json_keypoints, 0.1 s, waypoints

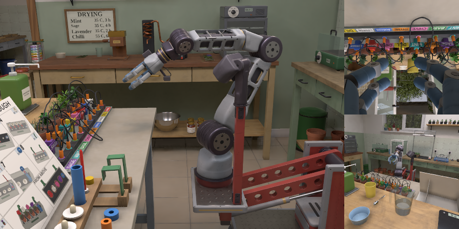R 638 58 1016, 80 1 -59, -1 100 0, 39, tips 18 -28 147, 18 28 146, -18 28 147, -18 -28 147. Base. Camera 437 1382 1295, 3 -95 -30, -100 -2 -2
{"arm": {"points": [541.6, 57.0, 1086.9, 638.4, 28.4, 1015.7, 637.8, 87.7, 1015.7], "thumb": [18.4, -27.6, 146.9], "index": [18.4, 27.7, 146.5], "middle": [-18.4, 27.8, 146.7], "ring": [-18.4, -27.8, 146.7]}, "base": [0.0, 0.0, 0.000]}

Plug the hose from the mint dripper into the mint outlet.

{"done": true}
